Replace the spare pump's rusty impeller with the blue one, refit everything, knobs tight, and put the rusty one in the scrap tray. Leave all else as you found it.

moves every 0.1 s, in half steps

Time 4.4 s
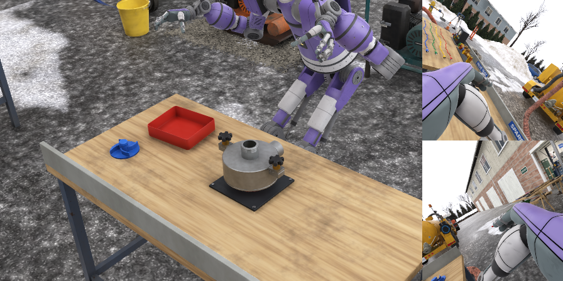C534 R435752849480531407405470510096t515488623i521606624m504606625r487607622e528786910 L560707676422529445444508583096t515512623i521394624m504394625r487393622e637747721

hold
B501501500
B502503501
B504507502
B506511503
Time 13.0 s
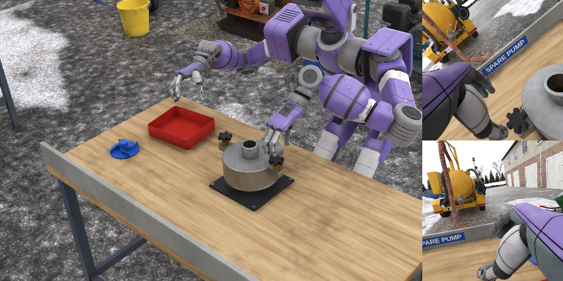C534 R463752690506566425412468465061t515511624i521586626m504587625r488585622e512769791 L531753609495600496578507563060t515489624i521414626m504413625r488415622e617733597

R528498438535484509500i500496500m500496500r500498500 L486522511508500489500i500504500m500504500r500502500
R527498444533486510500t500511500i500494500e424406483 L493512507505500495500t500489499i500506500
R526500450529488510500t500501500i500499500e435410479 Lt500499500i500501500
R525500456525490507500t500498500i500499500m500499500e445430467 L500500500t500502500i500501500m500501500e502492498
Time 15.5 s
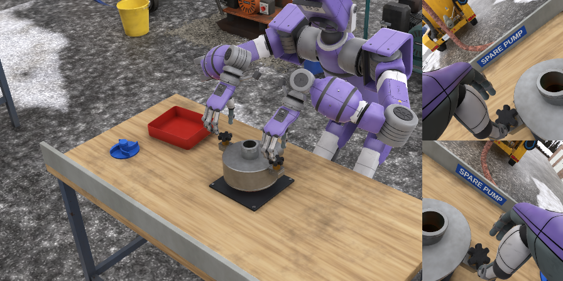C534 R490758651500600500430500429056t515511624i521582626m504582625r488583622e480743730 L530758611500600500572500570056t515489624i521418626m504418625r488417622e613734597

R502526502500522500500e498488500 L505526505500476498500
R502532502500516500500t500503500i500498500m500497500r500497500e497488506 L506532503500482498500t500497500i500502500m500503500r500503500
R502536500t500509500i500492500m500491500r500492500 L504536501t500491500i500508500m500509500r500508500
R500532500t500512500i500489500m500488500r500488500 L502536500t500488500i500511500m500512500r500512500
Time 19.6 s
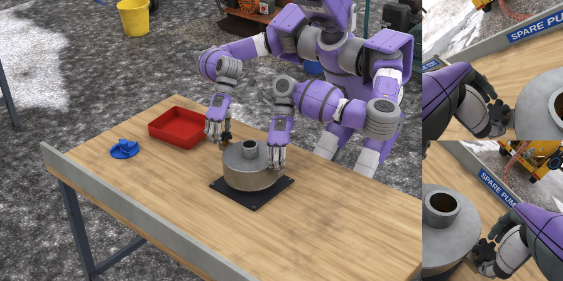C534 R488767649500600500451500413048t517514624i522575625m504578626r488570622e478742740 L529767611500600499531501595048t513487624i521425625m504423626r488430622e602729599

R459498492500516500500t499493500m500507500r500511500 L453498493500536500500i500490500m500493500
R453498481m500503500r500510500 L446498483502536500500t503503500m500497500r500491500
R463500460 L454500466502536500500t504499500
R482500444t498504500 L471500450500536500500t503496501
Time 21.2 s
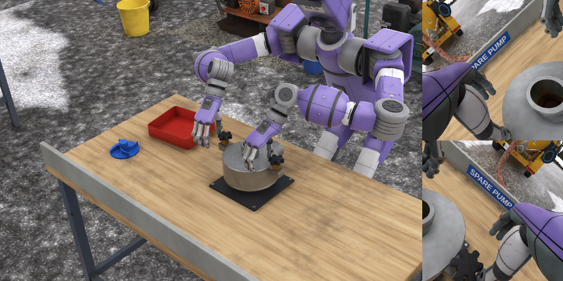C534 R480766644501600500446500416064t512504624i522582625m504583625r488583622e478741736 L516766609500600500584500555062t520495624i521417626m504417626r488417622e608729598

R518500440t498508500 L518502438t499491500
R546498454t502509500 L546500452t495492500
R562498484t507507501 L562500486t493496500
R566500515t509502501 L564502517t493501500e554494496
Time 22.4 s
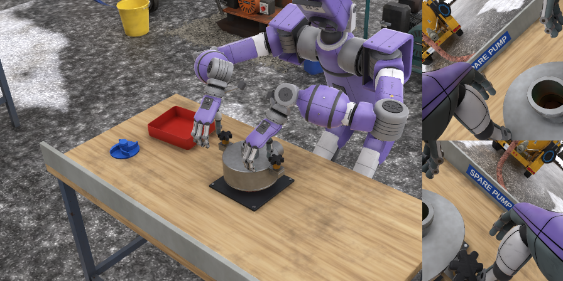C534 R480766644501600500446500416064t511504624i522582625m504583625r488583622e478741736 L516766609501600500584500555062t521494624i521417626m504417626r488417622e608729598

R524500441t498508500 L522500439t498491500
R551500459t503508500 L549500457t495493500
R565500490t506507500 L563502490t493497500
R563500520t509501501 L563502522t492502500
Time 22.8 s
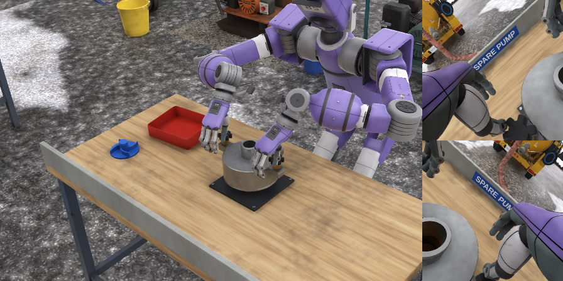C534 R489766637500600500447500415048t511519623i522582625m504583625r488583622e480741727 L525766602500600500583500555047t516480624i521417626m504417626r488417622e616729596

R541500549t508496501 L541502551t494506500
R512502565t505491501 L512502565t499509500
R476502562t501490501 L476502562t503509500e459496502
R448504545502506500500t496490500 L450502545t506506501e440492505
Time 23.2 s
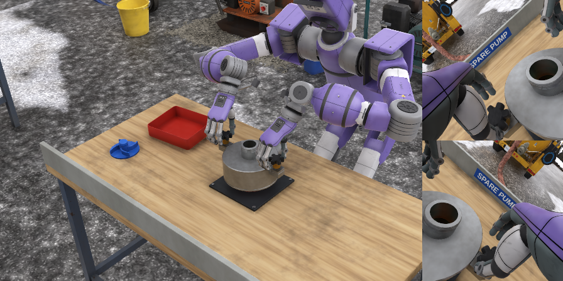C534 R490766648500600500446500416056t522511625i522582625m504583625r488583622e479741735 L526766612500600500584500555060t508492623i521417626m504417626r488417622e617729596

R433502511500516500500t494494500 L439500511t508502501
R434502483500528500500t493498500 L441500478t508497501
R455500459500536500500t493503500 L465500450t505493501
R484500446502538500500t495507500 L494502436t501491500
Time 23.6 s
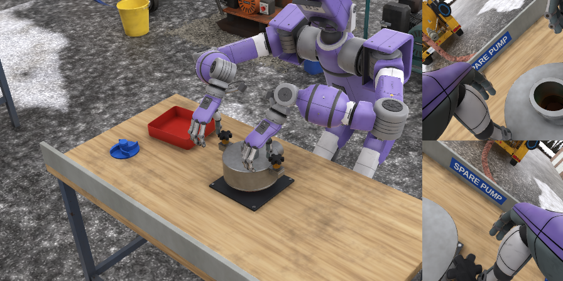C534 R479766646500600500433500426065t512502624i522582625m504583625r488583622e479741734 L516766610501600500584500555063t519496624i521417626m504417626r488417622e607728598

R520500451500538500500t501509500 L530502443t498491500
R547500470500536500500t505509501 L552502461t495493500
R557500501500538502500t508504501 L563500492t493498500
R553500529500538502500t508497501e504486478 L557500519t493502500
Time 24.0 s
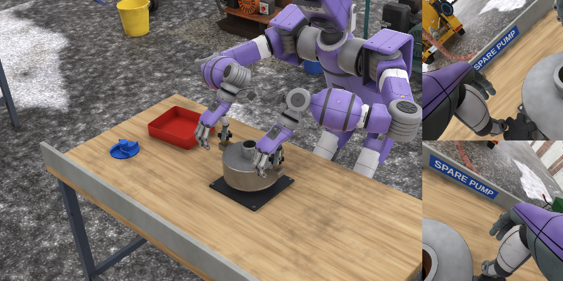C534 R485765640500600500414500449047t515521624i522582625m504583625r488583622e481741721 L525765602500600500583500555048t516481624i521417626m504417626r488417622e617729596

R534502545500538500500t505492501e496476499 L538502536500502500500t495506500
R514502552502538500500t501490500e492472509 L518502542500508500500t499508500
R501502547502536500500t497491500e495474507 L500502541500518498500t501508500
R497500538502536500500t494493500e495470503 L495500536500530498500t503507500
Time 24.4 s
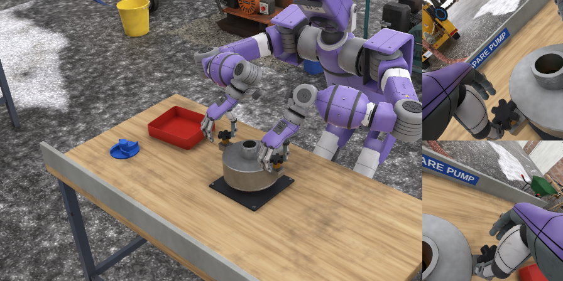C534 R489766649500600500404500473057t520511624i522582625m504583625r488583622e480735722 L528766609500600499588500548055t510488624i521417626m504417626r488417622e621729596

R508500530500536500500t494496500e497458495 L504498529500536500500t505505500
R520498524500536500500t493498500e501440484 L518496524502536500500t506503500
R518494510502536500500e505432476 L516494511502536500500t506502500
R509492496502534498500t499502500e510442469 L506494499500534500500t502499501
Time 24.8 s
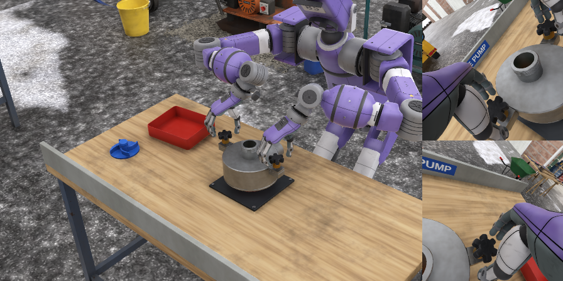C534 R491765653500600500400500498060t513508624i522582625m504583625r488583622e480725719 L530765613500600500597500524059t516492624i521417626m504417626r488417622e624729596

R502496490500524498500t501503500e509466477 L499498494500522500500t500497501
R501498496500510500500
R500500500t501502500 L500498500t499498500
L500498500500500500500
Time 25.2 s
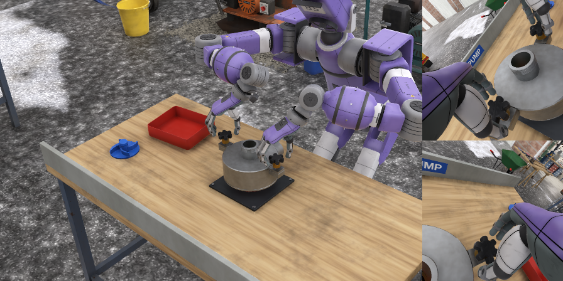C534 R491764652500600500400500506057t514511624i522582625m504583625r488583622e481720716 L530764612500600500599500517056t516489625i521417626m504417626r488417622e625730596

hold
hold
hold
hold
R500504500500492500500t500505500i499495500m500495500r500495500 L502506500500498500500t500496500i500505500m500505500r500505500
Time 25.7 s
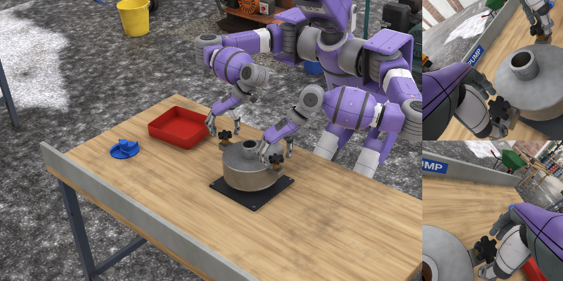C534 R491765651500600500400500505056t515511624i522582625m504583625r488583622e481721716 L530764612500600500599500517056t515489625i521417626m504417626r488417622e625729596

R500508500500486500500e496490511 L502510500500496500500e504498501
R500508502i500495500m500495500r500495500 L502510500t500496500i500505500m500505500r500505500e504496501
R500502500500496500500t500504500i500495500m500495500r500495500 Lt499496500i500505500m500505500r500505500
Rt500504500m500495500r500495500 Lt499496500i500506500m500506500r500505500
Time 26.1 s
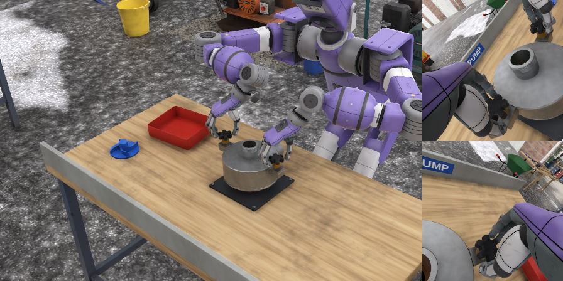C534 R491766652500600500400500499045t515516625i521576625m504577626r488577622e481719718 L530766612500600500598500519046t515484625i521423626m504423626r488423622e626729596

Rt500504500i500496500m500495500r500494500 Lt500496500i500506500m500506500r500506500
Rt500504500i500496500m500494500r500494500 Lt500495500i500506500m500501500r500506500
Rt500504500i500496501m500499500r500494500 Lt500495500i500502500r500506500
Rt500500499i500496500r500494500 Lt500495499r500506500
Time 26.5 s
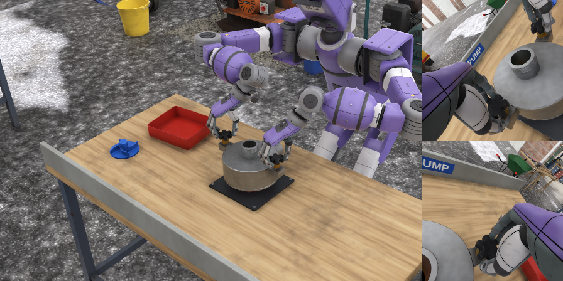C534 R491766651500600500400500499037t515520625i521572626m504573626r488568622e481719718 L530766612500600500598500519037t515479625i521428626m504425626r488432622e626729596

R500500500500494500500t500499500i500495500r500494500 L500500500500494500500t500495499r500506500
R500500500500468500500t500501499i500498499m500498499r500498500e494474529 L502500500500468500500t500498499i500504499m500502499r500501500e498500498
R498500500500440500500t500508499i500495499m500496499e485466554 L502500502500438500500t500493499i500507499m500504499
R498500502500424500500t500512499i500493499m500496499 L502500502500420500500t501489498i499509498m500505499
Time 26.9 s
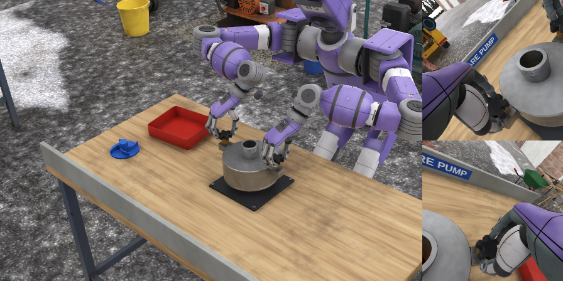C534 R491766651500600500404500472035t516521624i521570625m504573625r488565622e480715723 L531766612500600500589500546034t514477624i522429626m504426626r488434622e624729596

R500500500500422500500t500512499i500492499m500495499 L502498502500418500500t502486498i499510498m500506499
R498498500498422498500t500512498i500491498 L502498502500418500500t503486497i499511498
R498498500498428498500t500513497i500490497m500494498 L502498502498422500500t502485496i499511497m501507498e434490505
R500494500498452500500t500514496i500489497m500493498 L500494500498450500500t502485496
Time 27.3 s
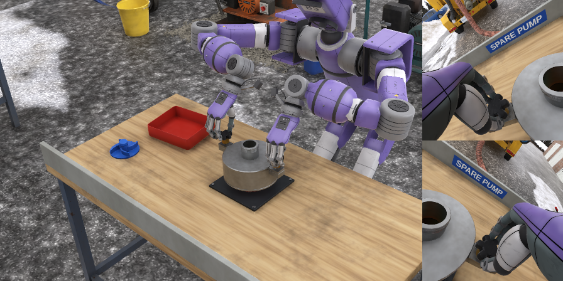C534 R491766651500600500431500428033t515523624i521569625m504572625r488565622e477717737 L531766612500600500552500585032t515476624i521430626m504427625r488434622e611728597

R500490500t501515496 L500490500500480500500t502484496i499512497m501508498r500502500
Rt501517496i499489497m500492498r500498500 Lt502483496m500507498
R500496500t501511498i499492499m500494499 L500496500500500500500t501488498i500508499m500505499
hold
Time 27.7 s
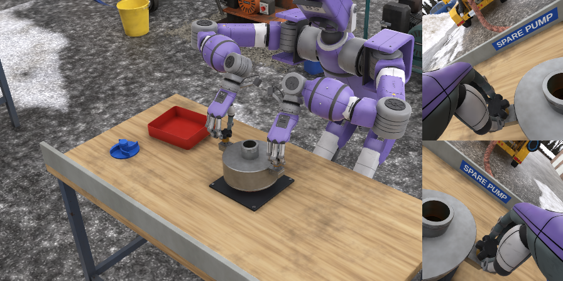C534 R491765651500600500433500425033t515523624i521569626m503572626r488564622e477717740 L531765612500600500549500587032t515476624i521430626m503427625r488435622e609727597

hold
Ri500492498 Lt501487497i499509498
Lt501485496i499510497m501506498
R500488500 L502488500t501482495i499512497m501507498
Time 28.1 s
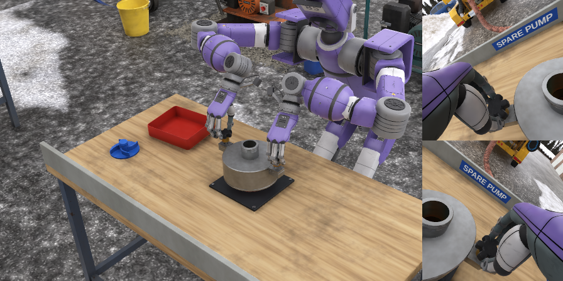C534 R491764651500600500433500425033t515522624i521568626m503572626r488564622e477717740 L531765612500600500549500587032t515476624i521431626m504427625r488436622e609727598

R500470500 L502468500
R493458505t500513497i499492498 L503458493500502500500
R479466514502498500500t500512497 L510466478500506500500
R458486526500496500500t500513497m501495498 L519488453500512500500
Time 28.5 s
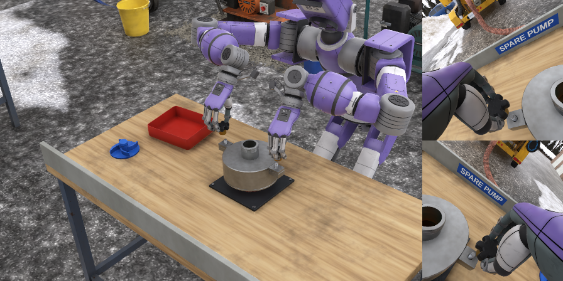C534 R489758652500600500434500425033t515522624i521568626m503571626r488564622e477714742 L532758610500600500550500586032t515476624i521431626m504427625r488436622e610724597

R438512537500496500500t501515497i500491498m501494498 L527514434500518500500
R433544540500496500500t501517496i500490497 L530542428500522500500
R443570534500494500500t501518496 L526568438500524500500
R457588524500494500500i499489497m500493498 L522588451500524500500e562534504
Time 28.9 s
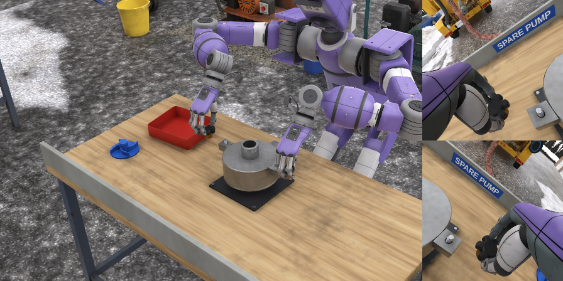C534 R476768660500600500437500422032t515523624i521568625m504572625r488563622e478720753 L537768596500600500564500577032t515476624i521431626m504427625r488436622e625729596

R468594518500494500500t502518496 L516596462500524500500e550532506
R474598517500494500500 L515596466500522500500e539534508
R477594516 L514592470500522500500e531532508
R482578511500496500500 L510578478500518502500e525524507
